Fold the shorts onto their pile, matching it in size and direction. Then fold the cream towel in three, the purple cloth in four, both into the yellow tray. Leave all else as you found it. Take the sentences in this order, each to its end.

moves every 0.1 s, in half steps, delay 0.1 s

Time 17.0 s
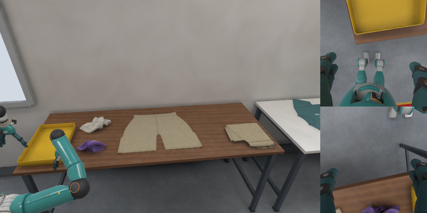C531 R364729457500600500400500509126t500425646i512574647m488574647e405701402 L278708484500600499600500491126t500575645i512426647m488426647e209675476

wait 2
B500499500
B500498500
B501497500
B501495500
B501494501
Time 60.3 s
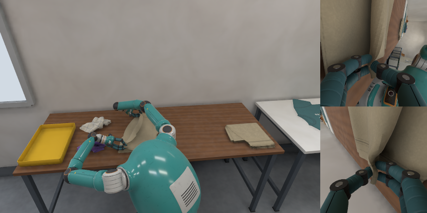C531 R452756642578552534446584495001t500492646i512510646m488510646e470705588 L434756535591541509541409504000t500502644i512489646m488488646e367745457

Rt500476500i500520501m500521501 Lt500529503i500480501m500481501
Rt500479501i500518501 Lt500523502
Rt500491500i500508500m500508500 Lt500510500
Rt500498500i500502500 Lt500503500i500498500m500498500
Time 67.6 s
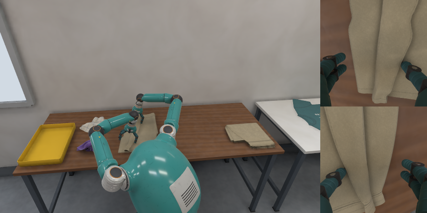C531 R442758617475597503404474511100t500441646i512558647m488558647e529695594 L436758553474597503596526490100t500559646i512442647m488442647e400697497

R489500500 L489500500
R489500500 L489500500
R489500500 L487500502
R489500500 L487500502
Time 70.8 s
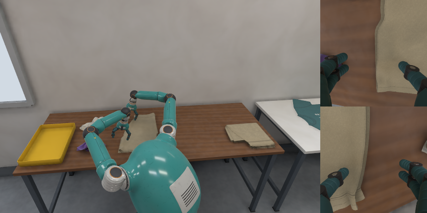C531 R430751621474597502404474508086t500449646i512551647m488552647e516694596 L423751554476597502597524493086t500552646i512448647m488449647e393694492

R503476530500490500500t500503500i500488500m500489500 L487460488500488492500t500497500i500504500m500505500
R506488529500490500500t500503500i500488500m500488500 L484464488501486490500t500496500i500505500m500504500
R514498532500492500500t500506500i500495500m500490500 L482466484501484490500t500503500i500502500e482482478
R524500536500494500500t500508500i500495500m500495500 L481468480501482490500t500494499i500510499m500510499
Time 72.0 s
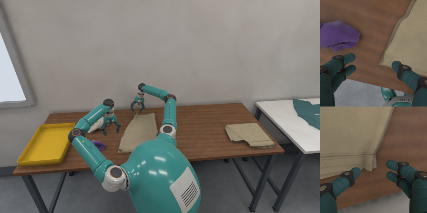C531 R445748642474597497404474492046t500468645i512531646m488531646e518695596 L409730541497600500595503532065t500542646i512460647m488460647e379686476

R497536506 L465486482500476497500
R494540503 L462486482500474500500
R486526501 L462488482500474500500
R476510497 L465490479500476500500
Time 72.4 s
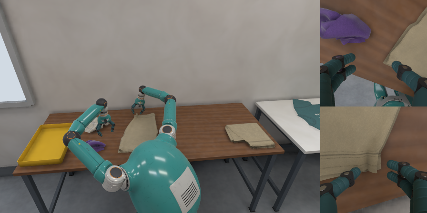C531 R445755644474597497404474490047t500468645i512531646m488532646e517698597 L401727537500600500587500549065t500542646i512460647m488460647e375686469

R463502496 L468490479500476500500
R453502495 L468492479500476500500
R449502494 L471494481500476500500
R449502494t500499500e455496496 L475496483500476500500
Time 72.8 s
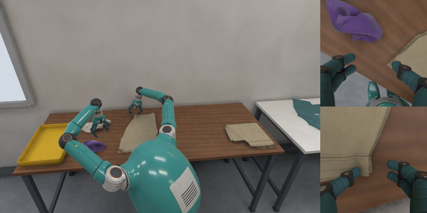C531 R437757643474597497404474490047t500468645i512531646m488532646e511699597 L394725533500600501576500565065t500542646i512460647m488460647e372685464

R450502495 L478498485500476500500
R453502495 L481500488500478500500
R464500494 L484500488499478499500
R476492497 L485498489500478500500
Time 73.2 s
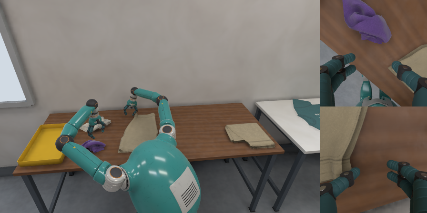C531 R427757642474597497404474490048t500467645i512531646m488532646e500699597 L389724530500600501564500577065t500542646i512460647m488460647e370684460

R483476495 L487500488500478500500e496492483
R487462493 L485500486500478500500
R490448493 L484500485500478500500
R493444493 L488500486500478500500
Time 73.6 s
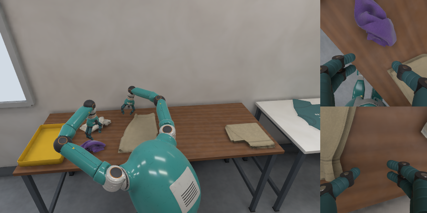C531 R422753641474597497404474490048t500467645i512531646m488532646e496698596 L386724527500600500550500587065t500542646i512460647m488460647e369683456

R497462494 L493500490500486500500
hold
hold
hold
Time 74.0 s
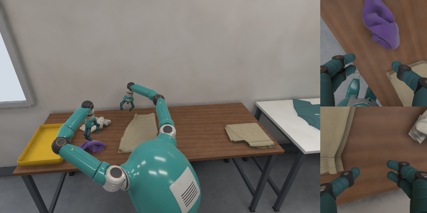C531 R421745640474597497404474490048t500467645i512531646m488532646e495695595 L384724525500600500541500591065t500542646i512460647m488460647e368683454

R500500500
R503500500500498500500
R513500501501486499500
R527500503504474496500
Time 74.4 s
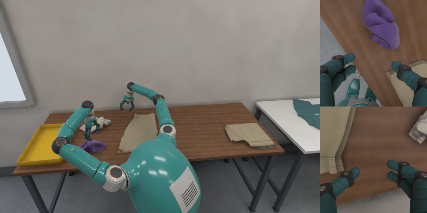C531 R422745640475597497404474488048t500467645i512531646m488532646e495695595 L384724525500600500541500591065t500542646i512460647m488460647e368683454

R533500503504470496500
R533500503504468496500
R531500501504468496500
R531500501504468496500
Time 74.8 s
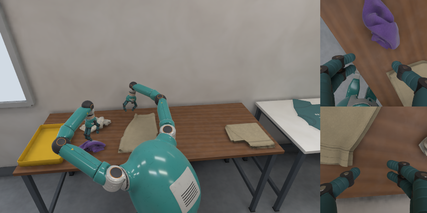C531 R429745640479598495409478466048t500467645i512531646m488532646e498695596 L384724525500600500541500591065t500542646i512460647m488460647e368683454

R531500501504468496500e513492501
R530500503504468496500
R528500502504468496500
R531502501503468494500
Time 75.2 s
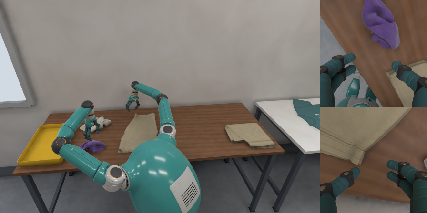C531 R436744640483598493419482444048t500467645i512531646m488532646e502694596 L384724525500600500541500591065t500542646i512460647m488460647e368683454

R530500500503470494500
R530500500504470496500
R530500500504468496500
R528500502504468496500
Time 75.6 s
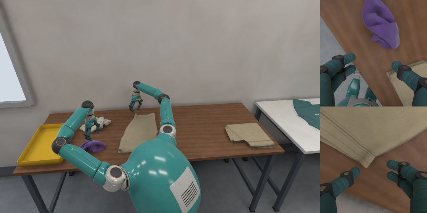C531 R442745641489599493434487426048t500467645i512531646m488532646e505695596 L384724525500600500541500591065t500542646i512460647m488460647e368683454

R527502500504470496500
R530502500504470496500
R528500499504468496500
R528500502504468496500
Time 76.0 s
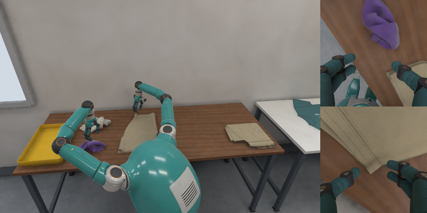C531 R449745641493600493453491412048t500467645i512531646m488532646e509695596 L384724525500600500541500591065t500542646i512460647m488460647e368683454

R527502500503468494500
R527502500503468494500e515496498
R527506500506470497500e524494498
R525512499506470500500e528496499
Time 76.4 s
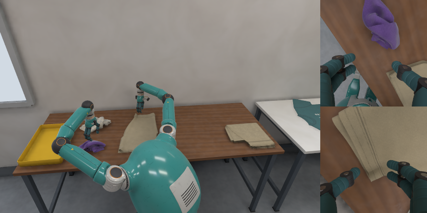C531 R455745641498600495475495403048t500467645i512531646m488532646e513695596 L384724525500600500541500591065t500542646i512460647m488460647e368683454

R528520499504468498500
R525528499504468498500
R525534499506468500500
R525532499504470501500
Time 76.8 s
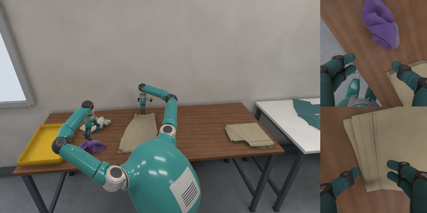C531 R461750640500600499499499400048t500467645i512531646m488532646e519695596 L384724525500600500541500591065t500542646i512460647m488460647e368683454

R515520498503482500500
hold
hold
hold
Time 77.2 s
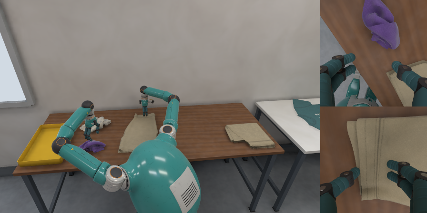C531 R463754640500600501510501401048t500467645i512531646m488532646e524696595 L384724525500600500541500591065t500542646i512460647m488460647e368683454

R501500501
R502504504
R500506508
R499508510
R498508509
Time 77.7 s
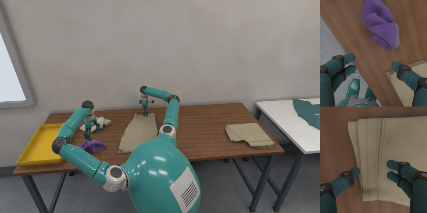C531 R463755641500600501510501401048t500467645i512531646m488532646e524696596 L384724525500600500541500591065t500542646i512460647m488460647e368683454

R498506509
R499506507
R500510506
R500510506
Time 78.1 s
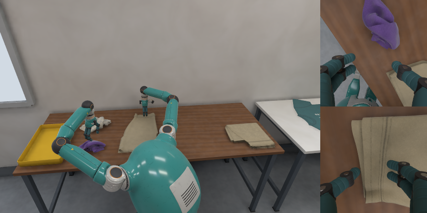C531 R463756643500600500510500401048t500467645i512531646m488532646e522697596 L384724525500600500541500591065t500542646i512460647m488460647e368683454

R499510504497500500500
R500510503
R501512501500500500500
R500512500
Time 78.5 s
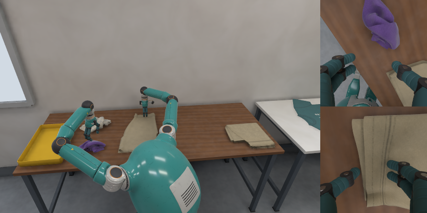C531 R463758644500600499510499401048t500467645i512531646m488532646e521698596 L384724525500600500541500591065t500542646i512460647m488460647e368683454

R500512500
R500510500
R500510500
R500508500
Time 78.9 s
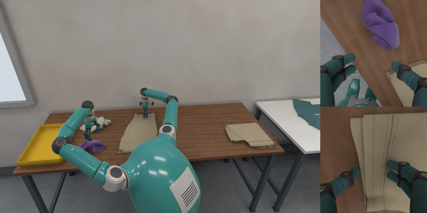C531 R463761644500600500510500401048t500467645i512531646m488532646e521698597 L384724525500600500541500591065t500542646i512460647m488460647e368683454

hold
hold
hold
R500502500i500501500
R500506500
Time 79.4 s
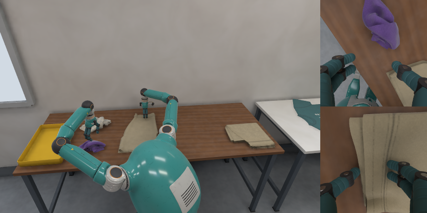C531 R463762644500600500510500401048t500467645i512531646m488532646e521699597 L384724525500600500541500591065t500542646i512460647m488460647e368683454

R500508500
R500508500
R500508500i500502501
R499508501m500501501
hold
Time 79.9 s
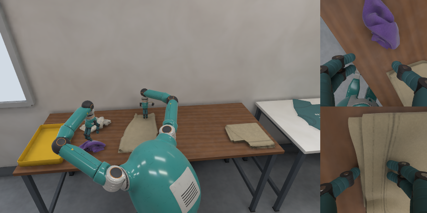C531 R463763644500600499510499401047t500467645i512531646m488531646e521699597 L384724525500600500541500591065t500542646i512460647m488460647e368683454

hold
Ri500502501
hold
Ri500503501
Rm500501501
Rt500502500i500499501m500498501
R500508497t500504500i500496500m500495500
Rt500505500i500495500
R500508497t500504500i500495500m500495500
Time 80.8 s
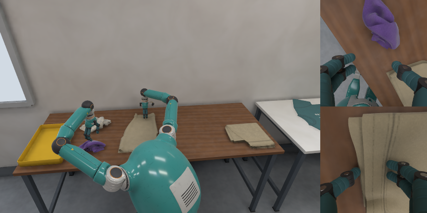C531 R463763643500600499510499401044t500468645i512530646m488530647e521699597 L384724525500600500541500591065t500542646i512460647m488460647e368683454

R500508497t500504500m500495500
R500508497t500504500i500496500
R500508497t500504500i500496500m500496500
R500508497t500504500i500496500m500496500
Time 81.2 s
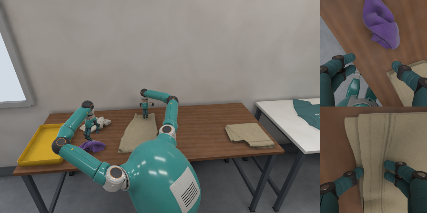C531 R463763642500600499510499401035t500473645i512525646m488526646e522699597 L384724525500600500541500591065t500542646i512460647m488460647e368683454

R500508497t500505500m500496500
R500508497i500496501m500496501
R500508497t500505500m500496501
R501508496t500505500i500496501m500496501
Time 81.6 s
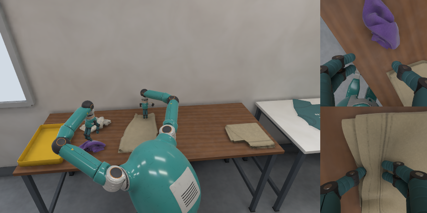C531 R463763641500600499510499401027t500477645i512522646m488522646e523699596 L384724525500600500541500591065t500542646i512460647m488460647e368683454

R501508496t500505500i500496500m500495500
R500508497t500505500i500496500m500495500
R500508497t500505500i500496500m500495500
R501508496t500506499i500496500m500495500
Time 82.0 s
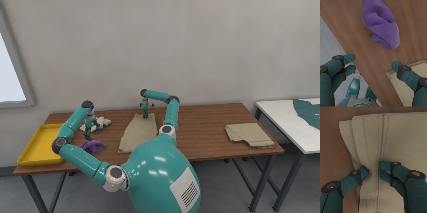C531 R463763640500600499510499401018t500482646i512517646m488518646e524699596 L384724525500600500541500591065t500542646i512460647m488460647e368683454

R501508496t500506499i500496500m500495500
R500508497t500506499i500496500m500495500
R500508497t500505500i500496501m500496500
Rt500505500m500495500
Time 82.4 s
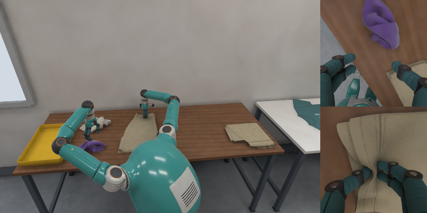C531 R463763639500600499510500401009t500487646i512513646m488513646e524698596 L384724525500600500541500591065t500542646i512460647m488460647e368683454

Rt500501499i500496500
Ri500495500m500495500
Ri500494500m500494500
Ri500497500
Rt500501500i500500499m500494500
Rt500509497i500493497m500493497
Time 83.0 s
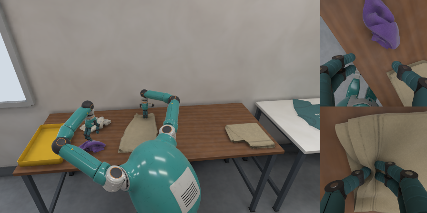C531 R463762639500600499510499401006t500486646i512510647m488509648e525698596 L384724525500600500541500591065t500542646i512460647m488460647e368683454

R503508503t500519491i500485494m500486493
R503508503t500527485i500479490m500480489
Rm500481490
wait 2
Rt500521488i500483491m500483491
R502506504499500499500t500506495i500498497m500498497
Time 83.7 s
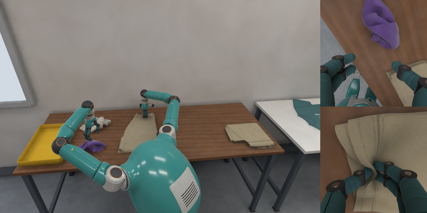C531 R463762639499600499510500401000t500490644i512507646m488506646e525698596 L384724525500600500541500591065t500542646i512460647m488460647e368683454

Rt500485501i500519501m500519501
R502504504497500497500t500474501i500523501m500524501
R502502504496500499500t500472502i500529501m500528501
Rt500477500i500525500m500526500
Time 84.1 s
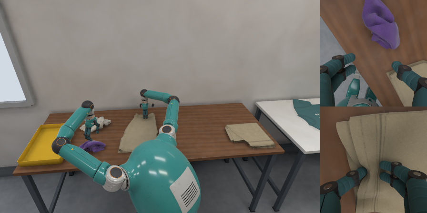C531 R463763639500600498510498401032t500473645i512523646m488522646e524699596 L384724525500600500541500591065t500542646i512460647m488460647e368683454

R500502503t500485500i500519500m500520499
R500500503499500499500t500490500i500512500m500513499
R500500503496500499500t500504500i500497500m500497500
Rt500518498i500485499m500484499
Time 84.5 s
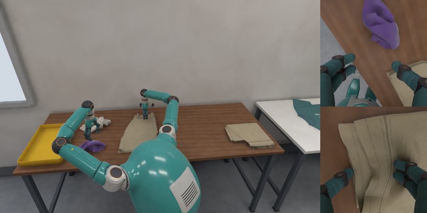C531 R463763640501600496510496401072t500455645i512544646m488544646e523699596 L384724525500600500541500591065t500542646i512460647m488460647e368683454

R500498503497500500500t500528495i500476497m500476497
Rt500528493i500477496m500476496
R499500501497500500500t500517496
R500500503t500505500i500493500m500492500
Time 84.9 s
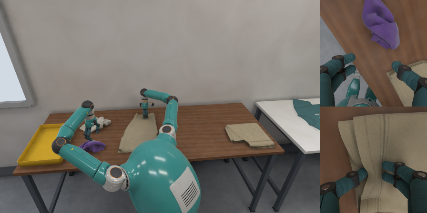C531 R463762640501600494510494401018t500485640i512519643m488519643e521699597 L384724525500600500541500591065t500542646i512460647m488460647e368683454

R500498503499500499500t500498503i500498502m500498502
R499498501497500497500t500496504i500500503m500501503
R499498501496500499500t500496503i500501502
hold
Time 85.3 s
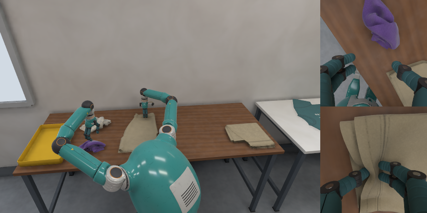C531 R463762641502600492510492401015t500484643i512517645m488516645e520699597 L384724525500600500541500591065t500542646i512460647m488460647e368683454

R501500501497500500500t500498501
R500498503
Rt500498501m500501501
Ri500501501
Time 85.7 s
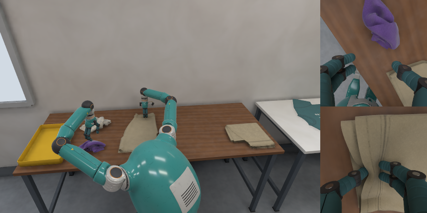C531 R463762641502599490510490401018t500482644i512517646m488516645e519700597 L384724525500600500541500591065t500542646i512460647m488460647e368683454

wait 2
R500502500
R500504500499500501500
hold
R500502500
Rt500499501
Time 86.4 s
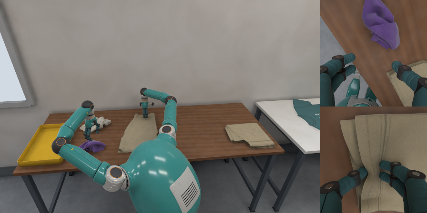C531 R463762641501599489510489401020t500481645i512518647m488517646e519700597 L384724525500600500541500591065t500542646i512460647m488460647e368683454

hold
hold
R500504500
R499506499
hold
R500506500
R500508500
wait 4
R500504497t500498500i500501500m500501500
R500498497t500492501i500507501m500507501
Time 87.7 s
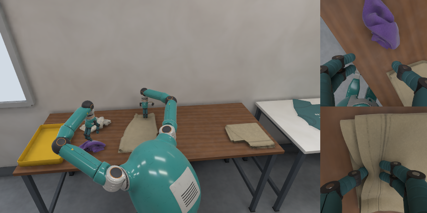C531 R463762641501599490510490401020t500481645i512518647m488517646e519700597 L384724525500600500541500591065t500542646i512460647m488460647e368683454

R499494499t500485501i500515501m500515501
R500492500t500484501i500516500m500517500
R500490500t500486500
R500488500t500493499
